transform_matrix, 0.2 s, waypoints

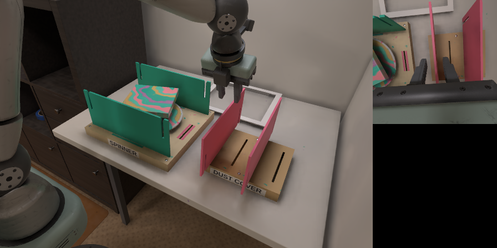R 455 -324 197, 34 0 -94, 0 -100 0, 31. Base. Camera -55 -499 507, 69 40 -61, 51 -86 0
matrix: 0.939 -0.003 0.343 0.455 -0.004 -1.000 0.002 -0.324 0.343 -0.003 -0.939 0.197; gripper: 0.031
base: 0.000 0.000 0.000

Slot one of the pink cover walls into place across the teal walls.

matrix: 0.939 -0.001 0.343 0.455 -0.002 -1.000 0.003 -0.324 0.343 -0.003 -0.939 0.185
